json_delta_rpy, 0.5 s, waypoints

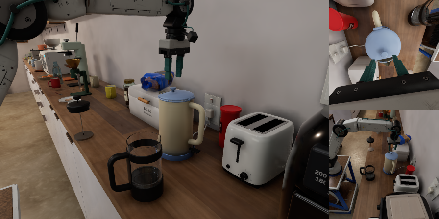R 884 -11 307, -2 7 -100, -98 -22 0, 48. Camera 439 -586 436, 54 77 -34, 81 -58 -2

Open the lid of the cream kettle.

{"arm": {"position": {"x": 0.4, "y": 1.2, "z": -19.6}}}
